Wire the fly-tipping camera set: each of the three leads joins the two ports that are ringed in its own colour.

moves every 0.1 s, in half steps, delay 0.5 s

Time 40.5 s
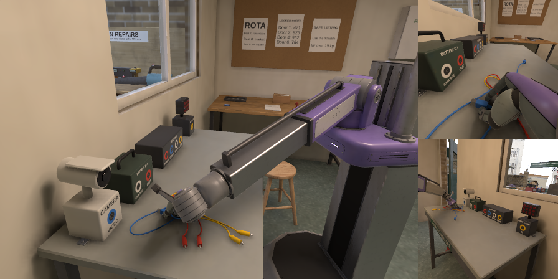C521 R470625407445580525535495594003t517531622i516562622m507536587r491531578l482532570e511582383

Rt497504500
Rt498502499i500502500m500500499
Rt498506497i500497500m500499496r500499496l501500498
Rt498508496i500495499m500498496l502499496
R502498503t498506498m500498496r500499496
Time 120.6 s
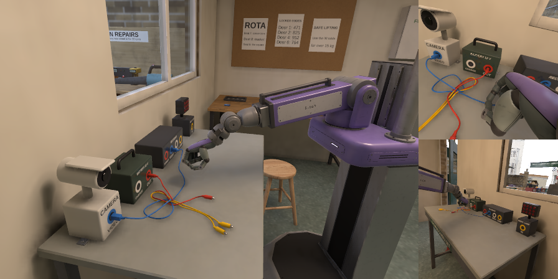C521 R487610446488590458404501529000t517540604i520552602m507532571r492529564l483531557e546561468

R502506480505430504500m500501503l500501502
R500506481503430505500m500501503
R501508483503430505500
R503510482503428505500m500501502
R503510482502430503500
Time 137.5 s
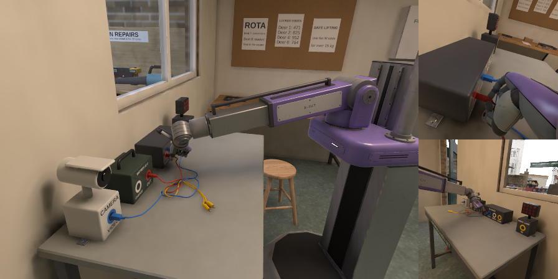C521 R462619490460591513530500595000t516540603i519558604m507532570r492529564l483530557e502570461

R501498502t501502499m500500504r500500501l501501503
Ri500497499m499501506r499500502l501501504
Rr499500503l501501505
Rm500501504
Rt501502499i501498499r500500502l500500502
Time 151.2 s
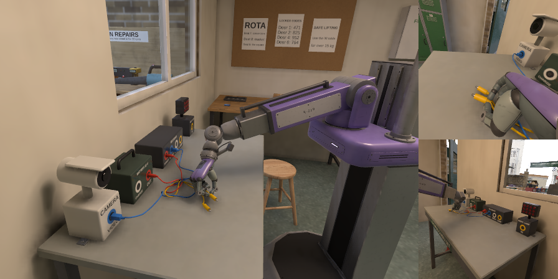C521 R504623428531589467428500431000t518537605i519556603m506534580r492530573l483531564e531573470

hold
Rm500501500
Rm500500501r499500499
hold
hold
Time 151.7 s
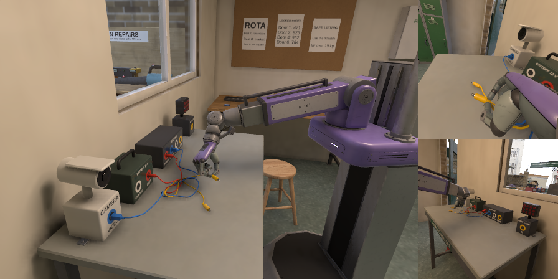C521 R505614442531589467428499431000t518537605i519556603m507533578r492530570l483531563e533565481

hold
hold
hold
hold
hold
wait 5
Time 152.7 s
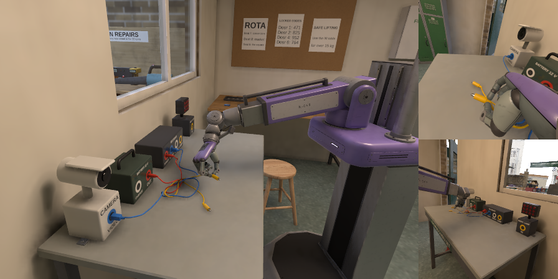C521 R505614442531589467428500431000t518537605i520556603m507533578r492530570l483531563e533565481

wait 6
R503504501500490500500
R505510501500478500500
R507516503501468502500
R507516503500464504500
R508516505497458511500
R508516509495456519500
R507516512497456525500
R507514512498458527500
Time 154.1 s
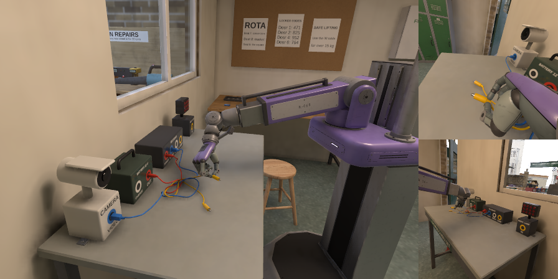C521 R506615442533589470433500426000t518537605i520556603m507533578r492530570l483531563e531566481

R507512515501456525500
R508512521505454520500
R508510528510454513500
R509510537512452509500
R509508549515452505500t500504497i500496498m500500499r500500498l501500500
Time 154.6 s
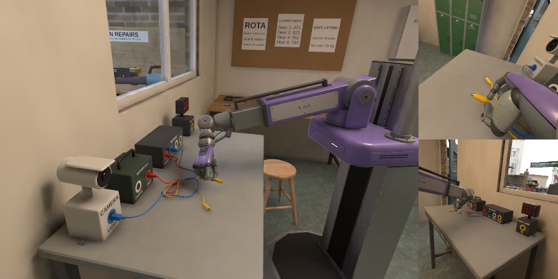C521 R507620444530593480464492407000t518537605i520556603m507533578r492530570l483531563e524570482

R509508558516452504500t500505497m500500497r500499496l501500499
R511506568519452500500t500506497i500495497m500499496l501500498
R512506573518452496500t500506496i501495497m500499496r500499496l501500497
R512504577518456491500t501507496i501494497m500499496r500500496l501500497
R511504580517460490500m500500496r500500496
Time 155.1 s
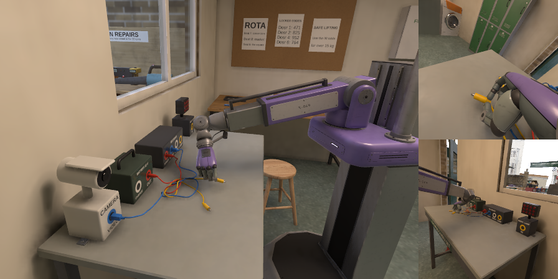C521 R509623450520598495505494400000t518537605i520556603m507533578r492530570l483531563e519570482

R509502584514464489500r500500496
R503502582511468491500m500500498l500500499
R501500582511472495500
R499500583511476498500
R498500585509478499500
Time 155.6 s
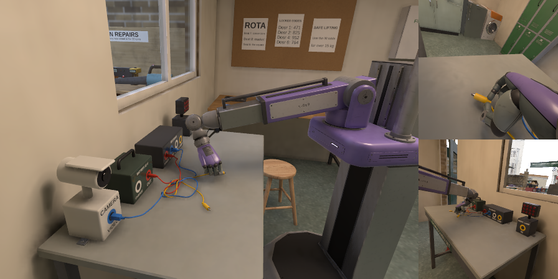C521 R511625468518597517545507411000t517537605i519555603m507533573r492529567l483531559e512569484

R497500584509480499500
R497500584509484499500
R497500584507486500500
R498500585507490500500
R500500584507492500500
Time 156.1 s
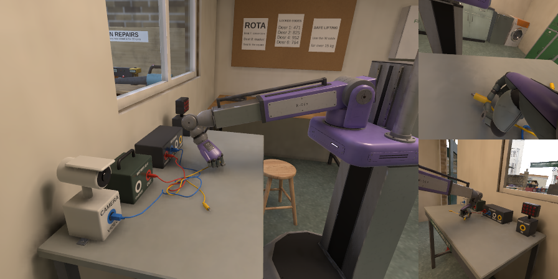C521 R512625489517594530567511427000t517537605i519555603m507533570r492529564l483531557e507570491

R499498583
R497498584504496500500i501495497
R499498583504496500500t501505497i501497498m500500501l501500502
R498498581504496500500t501504497m500500503r499501501l501500503
R498498577504496500500m500501505r499501503l501500505
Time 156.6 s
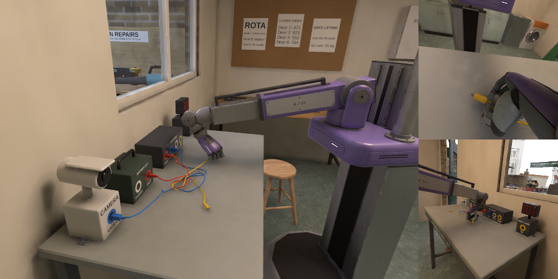C521 R510625511513592538577515438000t517537605i519555603m507533570r492529564l483531557e505571504

R498498569m500501505r500501503
R499498557m500501504r500500502l501501504
R502498546503500501500r500500501
R501498525
R502498511502500499500
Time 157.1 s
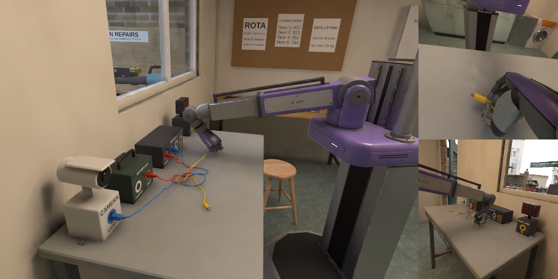C521 R510625532512591541579516441000t517537605i520555603m507532571r492529564l483531557e504571519

hold
hold
hold
R501494490498512501500
R499490479495524503500
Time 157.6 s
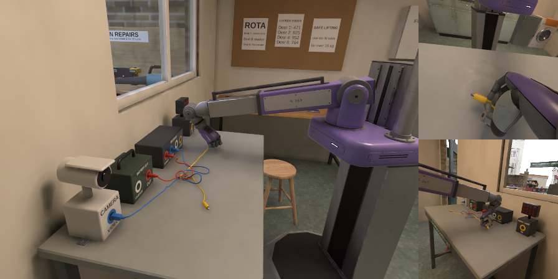C521 R509625545512590543580517442000t517537605i520556603m507534577r492530569l483531562e503571530

R497484472491536505500
R496482467491546508500
R496482467491554508500t500505497i500496498m500500499r500500498
R496482467488558507500i500495497m500499498r500500497l501500499
R496484470486560508500t501506496m500499496r500499496l501500498
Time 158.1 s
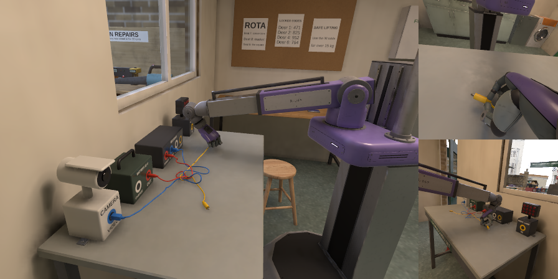C521 R509624544514590542577517438000t517537605i520556603m507534577r492530569l483531562e503571530

R495486473487562510500t501507496i501494497m500499496r500499496l501500497
R493488476489560516500m500500496r500500496
R489490478488558519500m500500497r499500496l500500498
R487490480486558520500i501494496
R487492482483558518500
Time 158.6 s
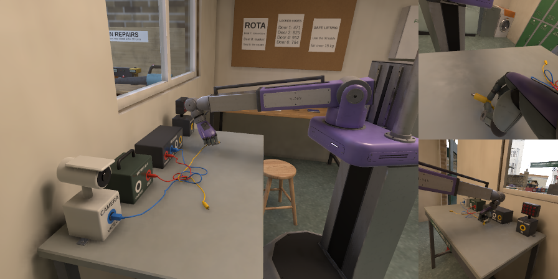C521 R508620535523594526543514411000t517537605i519555603m507533576r492530569l483531561e505566536

R486494485481558514500
R483494487480560510500
R482494490480560505500
R483496492479560504500
R485498495479560496500
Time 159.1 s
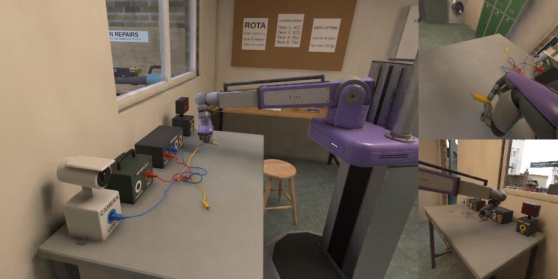C521 R505617528518598505492506401000t517537605i519555603m507533571r492529564l482531557e516562543

R486498497481556488500
R486498499482552478500
R487498501484548470500
R484498500486550469500i501495497m500500499
R483498499489552474500t501506496r500500499
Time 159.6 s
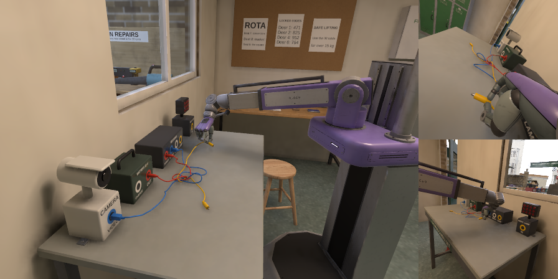C521 R500616525509598481444489418000t517537605i519555603m507533571r492529564l482531557e529565547

R483498499493558485500t501507496
R482498502499560494500i501494496
R482498502500562500500
R481498500501562502500
R486498499501562502500
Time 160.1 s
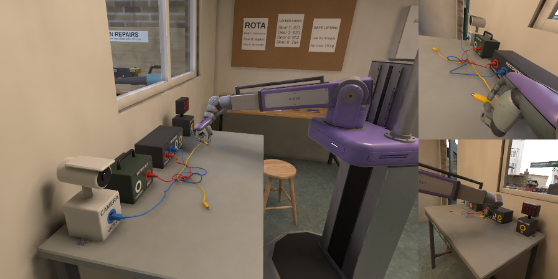C521 R495615524517591461412497454000t517537605i519555603m507533570r492529564l482531557e532567547

R487498501501562502500
R490500504501562502500
R491500505503562501500
R495502508503562501500
R496504512503562501500
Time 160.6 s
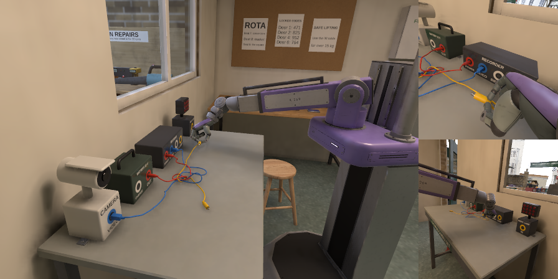C521 R490615524499589454400501505000t517537605i519555603m507533570r492529564l482531557e540566539

R498506515503562501500
R498506515504562500500
R498506515503562498500
R494506518503562498500
R495506519503564498500
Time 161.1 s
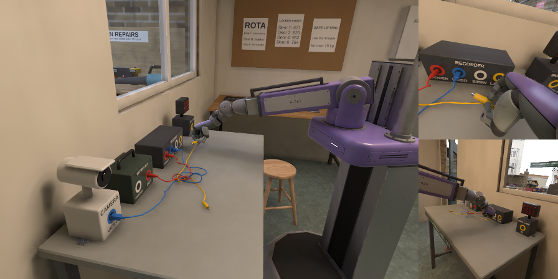C521 R486615525475589462417501556000t517537605i519555603m507533570r492529564l482531557e547565524

R496504521505564497500
R496504521502564496500
R494506520502562496500
R495506519502554496500
R498504515502546496500
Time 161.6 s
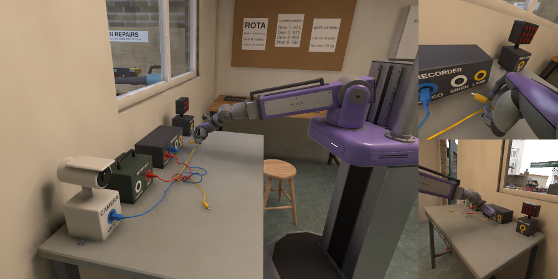C521 R484617530460590481458501591000t517537605i519555603m507533570r492529564l482531557e544566512

R500502512502534499500
R498502508502522499500
R499502505500512500500t501505497i501496498
R501500502t501504497i501497498m500500503r500501500l501500502
Rm500500505r500501502l501500504
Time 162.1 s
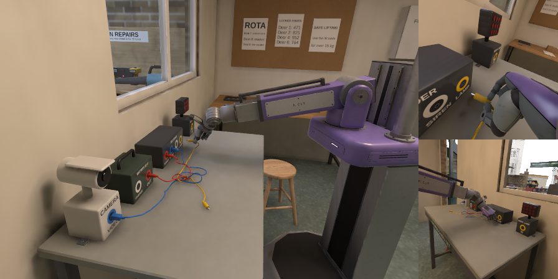C521 R483618536458591504508500600000t517537605i519555603m507533570r492529564l482531557e531568503

Rm500500506r500501503l501500505
Rm500501504r499500503
R495500503499498498500
R483502506500496496500
R472502508500494496500
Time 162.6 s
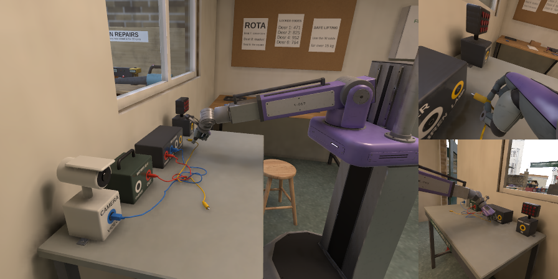C521 R482619537459591510523500597000t518537605i520555603m507533571r492529565l483531557e525568502

R472500508498494497500m500500501r500500501l501500502
R476500507499496498500
R484500505
R489500502500498500500
R494498501
